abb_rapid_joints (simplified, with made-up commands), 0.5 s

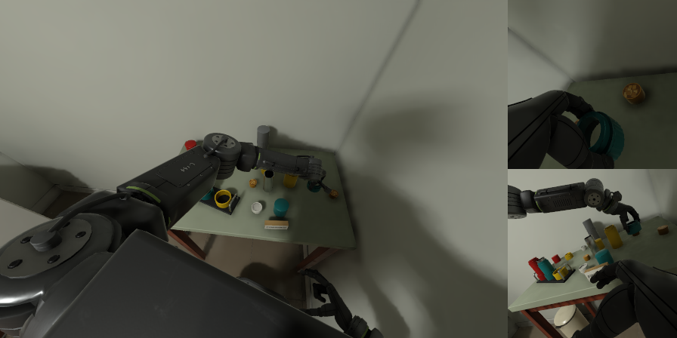R joints -50 13 5 124 94 -56 -21, 198 -88 102, -17 92 -34, 98 18 0, 76, tips 13 -5 104, 20 84 105, 5 84 105, -8 34 56, -18 33 50. L joints 70 8 -102 67 41 -45 62, 588 -55 75, 0 0 -100, -93 37 0, 52, tips 13 -9 105, 21 -74 105, 5 -73 105, -8 -33 49, -18 -33 45. Torso joints 875. Base. Head 23 52. Camera 122 28 678, 57 24 -78, 39 -92 0
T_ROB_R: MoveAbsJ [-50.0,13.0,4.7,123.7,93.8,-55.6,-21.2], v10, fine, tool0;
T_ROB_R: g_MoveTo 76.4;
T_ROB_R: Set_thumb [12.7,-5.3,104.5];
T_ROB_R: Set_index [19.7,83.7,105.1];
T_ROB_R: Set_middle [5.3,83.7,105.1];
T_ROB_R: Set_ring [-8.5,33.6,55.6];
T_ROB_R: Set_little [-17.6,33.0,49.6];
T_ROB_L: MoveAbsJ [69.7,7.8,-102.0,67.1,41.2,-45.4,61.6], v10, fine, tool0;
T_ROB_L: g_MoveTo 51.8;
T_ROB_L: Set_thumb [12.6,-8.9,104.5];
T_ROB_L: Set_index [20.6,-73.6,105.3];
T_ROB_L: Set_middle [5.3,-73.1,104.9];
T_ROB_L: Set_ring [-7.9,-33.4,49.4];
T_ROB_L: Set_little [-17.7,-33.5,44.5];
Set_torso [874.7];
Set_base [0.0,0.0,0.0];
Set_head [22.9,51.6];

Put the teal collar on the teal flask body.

T_ROB_R: MoveAbsJ [-50.1,13.0,4.7,123.8,93.7,-55.5,-21.2], v10, fine, tool0;
T_ROB_R: Set_thumb [13.1,-5.6,104.4];
T_ROB_R: Set_index [19.6,84.0,105.5];
T_ROB_R: Set_middle [5.3,83.6,105.1];
T_ROB_R: Set_little [-18.0,32.9,49.2];
T_ROB_L: MoveAbsJ [80.0,30.1,-101.9,103.0,44.4,-53.4,61.0], v300, fine, tool0;
T_ROB_L: g_MoveTo 37.1;
T_ROB_L: Set_thumb [15.6,-35.9,98.5];
T_ROB_L: Set_index [19.1,-58.7,104.4];
T_ROB_L: Set_middle [5.3,-58.2,102.0];
T_ROB_L: Set_ring [-8.9,-35.3,46.9];
T_ROB_L: Set_little [-18.0,-35.4,42.8];
Set_base [-0.1,0.0,0.0];
